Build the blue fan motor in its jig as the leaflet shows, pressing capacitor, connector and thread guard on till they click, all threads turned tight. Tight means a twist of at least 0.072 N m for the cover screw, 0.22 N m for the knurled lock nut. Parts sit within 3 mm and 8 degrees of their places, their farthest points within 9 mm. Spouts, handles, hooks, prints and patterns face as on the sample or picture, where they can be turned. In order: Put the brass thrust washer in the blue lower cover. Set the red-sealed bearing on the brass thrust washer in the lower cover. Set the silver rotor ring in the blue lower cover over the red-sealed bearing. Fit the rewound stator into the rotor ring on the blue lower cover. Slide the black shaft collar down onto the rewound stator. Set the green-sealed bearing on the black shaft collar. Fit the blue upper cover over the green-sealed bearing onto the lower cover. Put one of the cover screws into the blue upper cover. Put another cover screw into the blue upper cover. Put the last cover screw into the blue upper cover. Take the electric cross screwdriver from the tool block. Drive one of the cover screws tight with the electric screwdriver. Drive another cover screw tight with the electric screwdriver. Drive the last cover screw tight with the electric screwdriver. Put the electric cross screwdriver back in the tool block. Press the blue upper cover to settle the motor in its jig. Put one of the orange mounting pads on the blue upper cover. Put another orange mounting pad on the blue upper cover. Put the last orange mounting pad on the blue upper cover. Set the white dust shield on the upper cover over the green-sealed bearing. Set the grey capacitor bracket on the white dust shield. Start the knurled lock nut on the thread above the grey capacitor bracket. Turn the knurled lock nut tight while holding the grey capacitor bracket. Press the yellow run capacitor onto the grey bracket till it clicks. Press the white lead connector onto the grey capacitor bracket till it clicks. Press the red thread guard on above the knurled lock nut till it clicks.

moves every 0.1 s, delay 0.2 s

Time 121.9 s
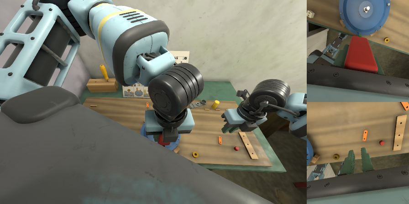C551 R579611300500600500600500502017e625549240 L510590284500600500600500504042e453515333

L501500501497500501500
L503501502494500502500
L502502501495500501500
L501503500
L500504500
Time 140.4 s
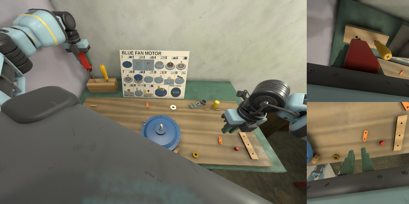C551 R579611300500600500600500502017e625549240 L400594404501600505600499504042e395540325

hold
hold
hold
L500500498500500500500
hold
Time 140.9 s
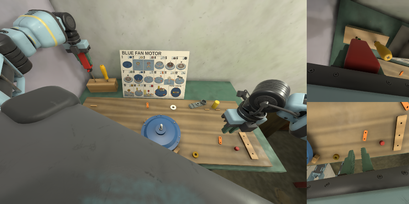C551 R579611300500600500600500502017e626549240 L400594405501600506600498504042e394540324

L500499498500500500500
R500501500 L500499495504500501500
L500499493506500502500
L500502495504500501500
L501505499
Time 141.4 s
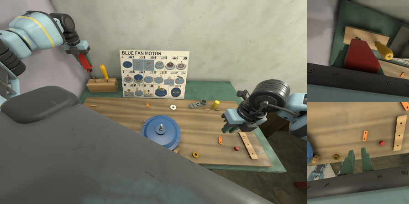C551 R579611300500600500600500502017e626549240 L400594403500599512600500504042e388541320

L501507500
L501506500
hold
L500500499
hold
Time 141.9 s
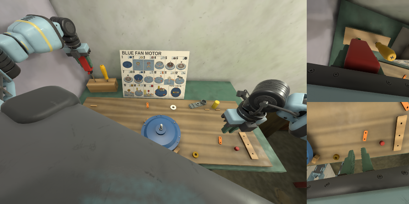C551 R579612300500600500600500502017e626549240 L400597403500599513600500504042e388542319

hold
hold
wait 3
L500508498
L500517498
L500522498
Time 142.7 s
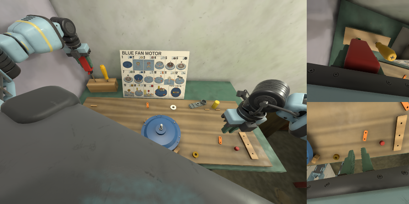C551 R579612300500600500600500502017e626549240 L400599403500599513600500504042e387542319

L500521498
L500517498498500501500
L501513498
L501507498
hold
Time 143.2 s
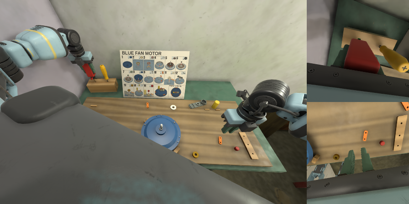C551 R579612300500600500600500502017e626549240 L400609402499599513600501504042e388545319

hold
R493492500500500500540 L500500499499500500528
R484483501500500500540 L500498499
R470481504500500500540 L500488498497500499500e504492503
R458484505500500500531 L500476499495500499500
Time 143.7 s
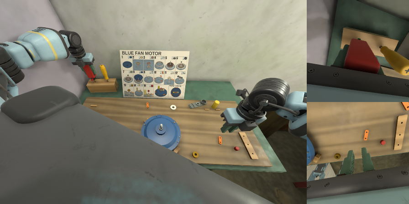C551 R576608301500600501600500502034e624547242 L400609402499599513600501504056e388545319

R453486506 L500464499493500500500
R451490505499500500500 L501456498491500500500
R450491506 L502449499494500500500
R450494506 L506453497497500500500
R449496506 L522471491498500500500
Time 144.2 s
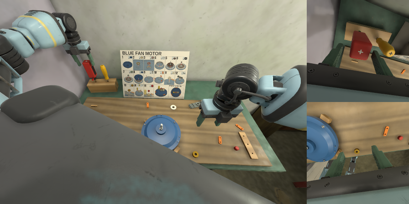C551 R554602304500600500600500502065e615545255 L401592402500600502600500504070e393540323

R449498506e463496526 L539491485
R448500506 L547502482
R449503506 L548507481e495499496
R452510505 L547510479500500500500
R458518505 L546511476
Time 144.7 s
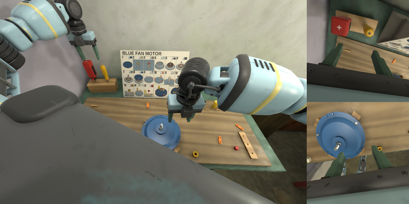C551 R523601308500600500600500502065e590544273 L421583394500600500600500504070e392536322

R474527503 L544512472
R491533501 L542513469
R500527500 L539513468
R501518500 L538514467e500501500
R500510500 L537515466e503498502
